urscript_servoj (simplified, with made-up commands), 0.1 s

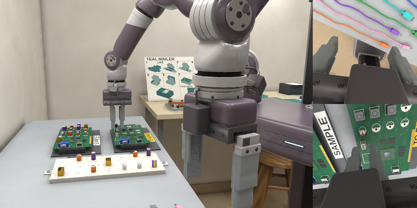R joints 49 27 24 94 0 35 58, 324 -491 51, 0 0 -100, -96 29 0, 19. L joints -6 15 19 103 0 43 6, 429 149 132, 0 0 -100, 0 -100 0, 94. Torso joints 653. Base. Camera 688 447 319, -47 -86 -19, -88 48 0
right: servoj([0.8510, 0.4672, 0.4264, 1.6406, -0.0049, 0.6053, 1.0141])
right: rq_move(204)
left: servoj([-0.1063, 0.2693, 0.3253, 1.7912, -0.0019, 0.7569, 0.1076])
left: rq_move(0)
set_torso([0.653])
set_base([0.000, 0.000, 0.0000])

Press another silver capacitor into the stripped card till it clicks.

right: servoj([0.7240, 0.3893, 0.4640, 1.7362, -0.0008, 0.5529, 1.1374])
set_base([0.000, 0.000, -0.0001])
